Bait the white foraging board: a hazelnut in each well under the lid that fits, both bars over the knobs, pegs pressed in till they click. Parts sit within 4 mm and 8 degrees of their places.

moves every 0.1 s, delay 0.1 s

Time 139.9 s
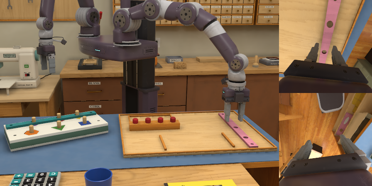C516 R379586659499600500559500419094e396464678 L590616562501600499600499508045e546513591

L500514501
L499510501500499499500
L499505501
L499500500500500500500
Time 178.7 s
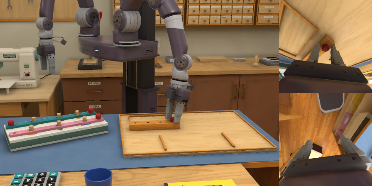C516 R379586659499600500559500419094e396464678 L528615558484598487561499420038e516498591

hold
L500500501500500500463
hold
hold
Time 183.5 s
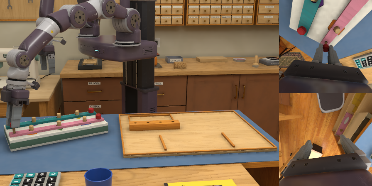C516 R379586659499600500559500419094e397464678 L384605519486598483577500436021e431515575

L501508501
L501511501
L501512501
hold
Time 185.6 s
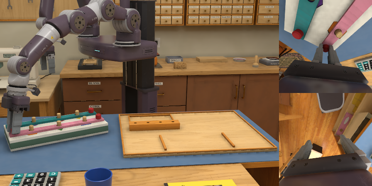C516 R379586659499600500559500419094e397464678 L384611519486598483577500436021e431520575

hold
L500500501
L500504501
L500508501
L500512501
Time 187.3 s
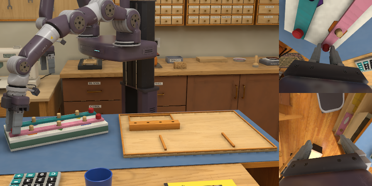C516 R379586659500600500559500419094e397464678 L383611519486598483577500436031e431520575

hold
L501499502
hold
L501499501500500500470
hold
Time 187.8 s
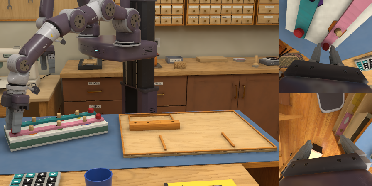C516 R379586659499600500559500419094e397464678 L383610519486598483577500436031e431519575

L500499501
hold
L500499501
L500500501
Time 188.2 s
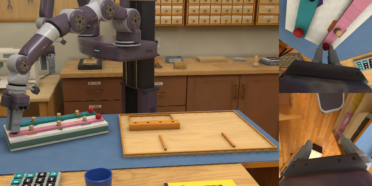C516 R379586659499600500559500419094e397464678 L384610519486598483577500436021e431519575

L500502501
L500506501
L500510501
hold
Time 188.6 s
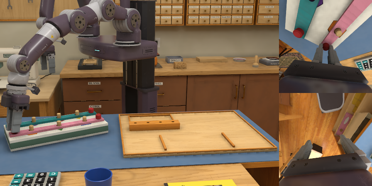C516 R379586659499600500559500419094e397464678 L384610519486597483577500436021e431520575

hold
L501505501
L501501501
L501500501
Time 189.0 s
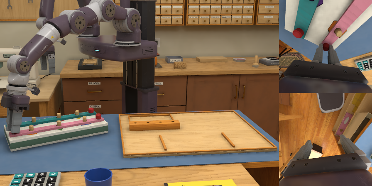C516 R379586659499600500559500419094e396464678 L383610519486597483577500436021e431520575

hold
hold
L501500501500500500540
L500500501500500500540
L500500501500500500540
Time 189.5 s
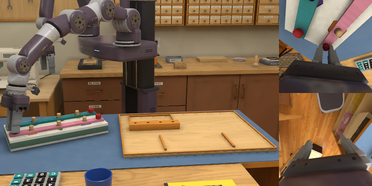C516 R379586659499600500559500419094e397464678 L383610519486598483577500436025e431520575

L501498501500500500538
hold
hold
L500495501
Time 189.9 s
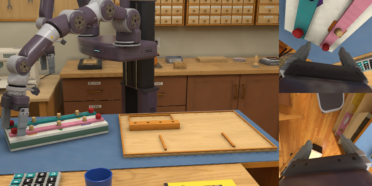C516 R379586659499600500559500419094e397464678 L384610519486598483577500436094e431520575

L500487501
L501478502
L503469505
L508463510
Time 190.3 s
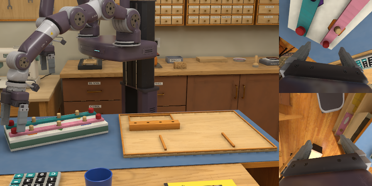C516 R379586659500600500559500419094e397464678 L383605519486598483577500436094e431515575

L514459517
L521461525
L527468532
L526477532
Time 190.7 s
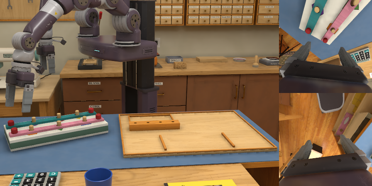C516 R379586659500600500559500419094e397464678 L389589526486597482577500436094e435495580

L521486525
L513493516
L506497507
hold
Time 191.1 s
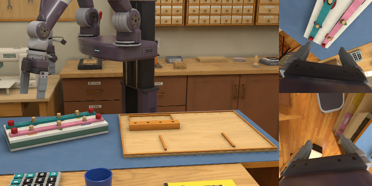C516 R379586659499600500559500419094e396464678 L398582536486597482577500436094e441483587

hold
hold
hold
hold
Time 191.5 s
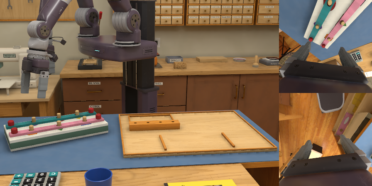C516 R379586659500600500559500419094e397464678 L398582536486598483577500436094e441482587

hold
hold
hold
hold
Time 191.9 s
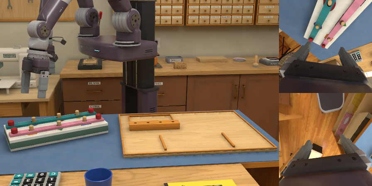C516 R379586659499600500559500419094e397464678 L398582536486598483577500436094e441482587

hold
hold
hold
hold
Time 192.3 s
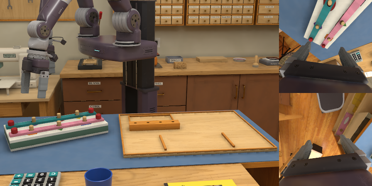C516 R379586659499600500559500419094e397464678 L398582536486598483577500436094e441482587

done
